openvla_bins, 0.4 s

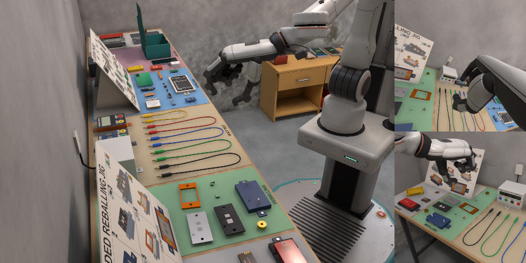R 75 -96 1007, -34 83 45, -94 -35 -7, 28, tips 22 32 166, 22 100 163, 9 62 103, -14 57 91, -30 56 82. Base. Camera 721, -4 -85 -53

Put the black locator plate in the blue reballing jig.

145 143 122 140 74 99 65 128 120 126 127 136 130 128 128 133 128 127 133 128 127 132 128 128 128
